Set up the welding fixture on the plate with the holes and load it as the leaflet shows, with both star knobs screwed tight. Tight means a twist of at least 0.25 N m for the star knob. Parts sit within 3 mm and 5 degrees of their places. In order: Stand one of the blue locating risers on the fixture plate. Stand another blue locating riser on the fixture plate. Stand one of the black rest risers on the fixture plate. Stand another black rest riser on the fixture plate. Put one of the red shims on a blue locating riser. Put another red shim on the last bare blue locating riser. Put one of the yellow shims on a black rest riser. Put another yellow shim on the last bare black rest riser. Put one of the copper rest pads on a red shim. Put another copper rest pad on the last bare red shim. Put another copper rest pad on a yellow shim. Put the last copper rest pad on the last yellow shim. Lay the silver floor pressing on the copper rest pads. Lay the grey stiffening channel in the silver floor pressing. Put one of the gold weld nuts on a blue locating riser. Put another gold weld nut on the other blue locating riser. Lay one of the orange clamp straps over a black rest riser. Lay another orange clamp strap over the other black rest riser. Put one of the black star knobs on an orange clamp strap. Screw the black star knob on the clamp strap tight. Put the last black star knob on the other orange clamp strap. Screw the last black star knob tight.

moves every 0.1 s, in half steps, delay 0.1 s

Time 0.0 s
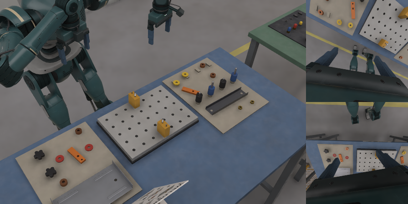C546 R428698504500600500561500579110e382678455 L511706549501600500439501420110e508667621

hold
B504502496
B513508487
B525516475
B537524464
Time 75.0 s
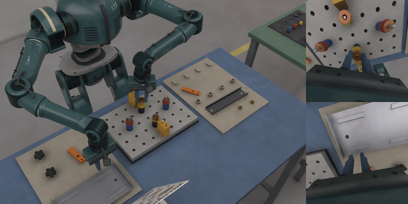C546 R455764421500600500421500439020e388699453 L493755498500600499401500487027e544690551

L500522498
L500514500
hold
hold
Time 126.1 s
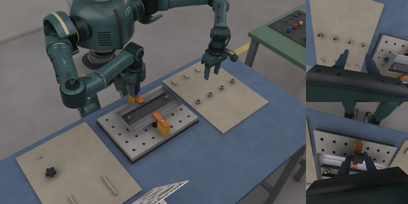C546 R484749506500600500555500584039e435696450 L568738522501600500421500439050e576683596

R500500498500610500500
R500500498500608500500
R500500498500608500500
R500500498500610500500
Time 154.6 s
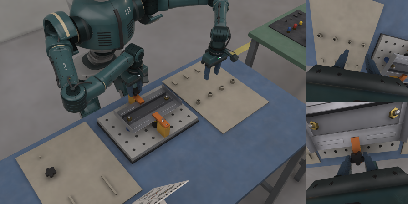C546 R484751506500600500423500436039e434702450 L568738522501600500421500439050e576683596

R498498502502556500500
R500498502502556500500
R500498500502554500500
R500498500502538500500
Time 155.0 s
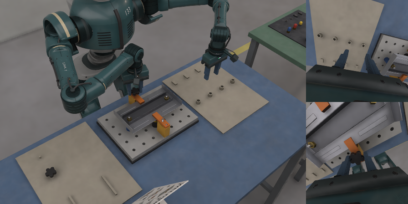C546 R484751506500600500406500466039e434704451 L568738522501600500421500439050e576683596

hold
hold
hold
R502500500500518500500
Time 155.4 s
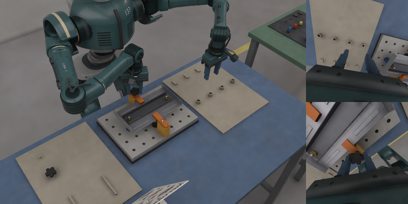C546 R484751506500600501401500487038e434704451 L568738522501600500421500439050e576683596

R502500500500534500500
R502500500500542500500
R502500498500542500500
R502500498500530500500
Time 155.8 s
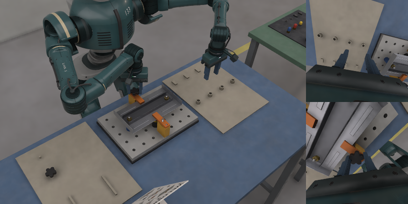C546 R484751506500600501400500504038e434705451 L568738522501600500421501439050e576683596

hold
hold
hold
R502500498500506500514
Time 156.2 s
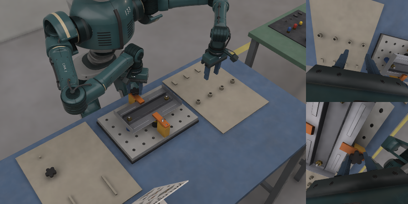C546 R484751506500600501401500515038e434705451 L568738522501600500421500439050e576683596

R502500498500506500513
hold
hold
R498488500
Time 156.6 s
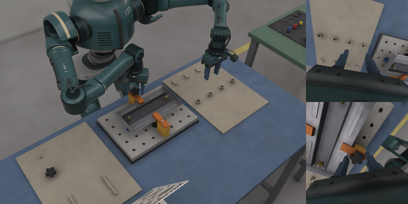C546 R484751506500600501401500517051e434706451 L568738522501600500421500439050e576683596

R498470500
R488454484498494500500
R470450460498486500500
R449464433500474500500
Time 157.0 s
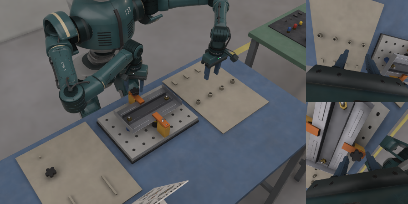C546 R483744504500600500401500515051e433703450 L568738522501600500421500439050e576683596

R433488417500458500500
R425506413500440500500
R423514413500428500500
R425514413500422500500
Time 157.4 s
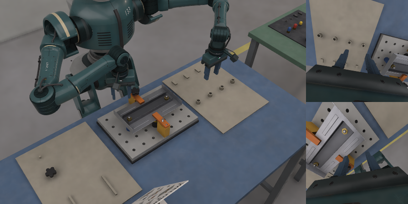C546 R469742487500600501402501481051e411700446 L568738522501600500421500439050e576683596

R423516413498420500500
R423518415498418500504
R423522415498418500500
R425524415498418500500
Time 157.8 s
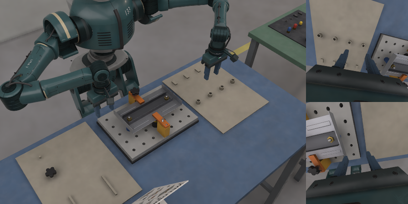C546 R453745470500600501427501431055e384699449 L568738522501600500421500439050e576683596

R425526415500420500497
R425528417500420500500
R423530417498418500500
R423530417498418500500
